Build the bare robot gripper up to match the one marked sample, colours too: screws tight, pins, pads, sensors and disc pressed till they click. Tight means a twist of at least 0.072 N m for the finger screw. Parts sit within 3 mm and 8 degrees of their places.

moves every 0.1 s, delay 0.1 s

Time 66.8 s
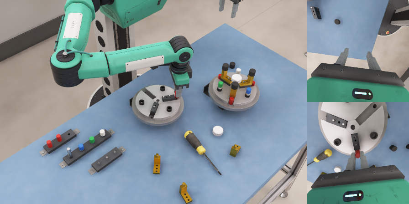C548 R525758487500600501479499598015e434700463 L580735582500600500434500575056e626680663

R499505500
R499504500
R499504500
R499505501
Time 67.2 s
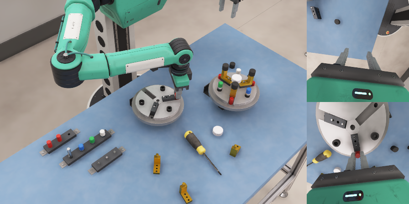C548 R524760487500600501479499598015e434701463 L580735582500600500434500575056e626680663

R499506501
R499507500
R499508500
R499509500
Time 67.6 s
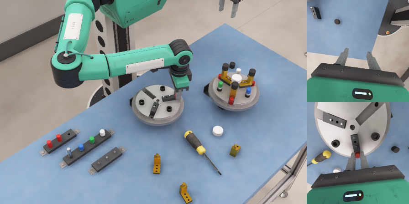C548 R524761487500600501479499598015e434702463 L580735582500600500434500575056e626680663

R499509500
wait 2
R499503500
R499500500500500500511
hold
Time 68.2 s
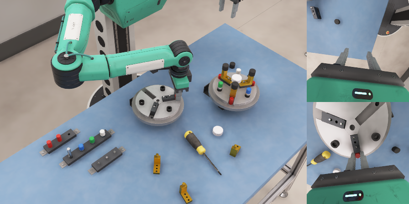C548 R524762487500600501479499598018e434702463 L580735582500600500434500575056e626680663

hold
hold
R499497501
R499491501
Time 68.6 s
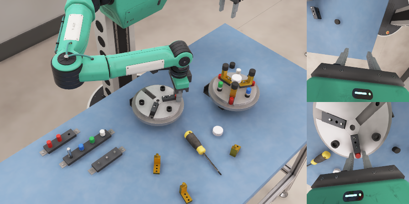C548 R524762487500600501479499598026e434702463 L580735582500600500434500575056e626680663

R498485499500499500500
R495479490500493500500e495489499
R492476478500486500500e488488500
R487483461500476500500e482492501
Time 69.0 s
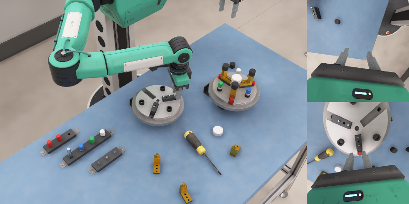C548 R523754482500600501468500595026e431698463 L580734582500600500434500575056e626680663

R482495447500468500518e478499501
R480502440500464500500e479503503
R479505439499463500500e482501502
R479509440499462500500
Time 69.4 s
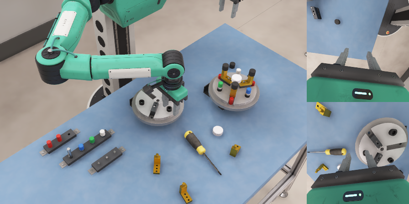C548 R515754457500600501426499567044e422698464 L580735582500600500434500575056e626680663

R481509442499463500500
R482512447499467500500
R485511454499472500500
R488509464499477500500
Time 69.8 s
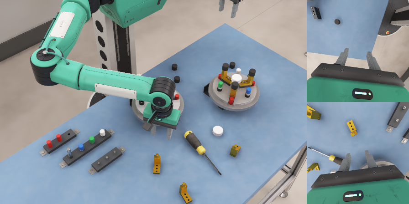C548 R508759435500600501404500528044e419700464 L580735582500600500434500575056e626680663

R491507473499482500500
R493504482499487500500
R496502489499492500500
hold
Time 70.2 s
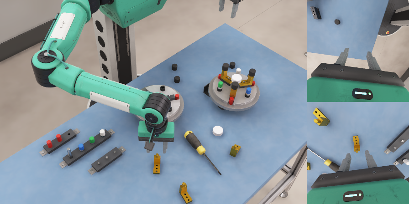C548 R504762424500600500400500503044e419701464 L580735582500600500434500575056e626680663

R500500500
R500499501500500500500
hold
R500500501
R500504501500502500500
